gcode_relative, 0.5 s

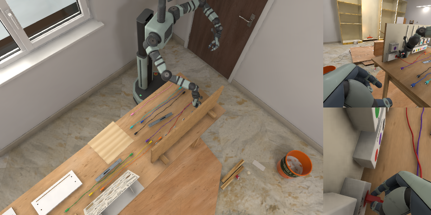R 656 -328 59, 76 22 -61, -38 -62 -69, 0, tips 5 35 102, 13 51 106, 5 38 53, -9 36 47. L 489 191 223, -39 -68 -62, -87 50 0, 14, tips 13 -20 105, 13 -58 106, 5 -36 63, -8 -34 55. Base. Camera 766 -1427 1892, -20 44 -88, 88 48 5

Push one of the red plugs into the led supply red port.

T1 G91 G1 X-7.3 Y-3.7 Z-2.9
T1 M100 (thumb) -10.3 -20.9 11.1
T1 M100 (index) -5.2 28.0 16.9
T2 G91 G1 X0.3 Y0.2 Z-0.2
M100 (base) 0.2 0.1 0.1
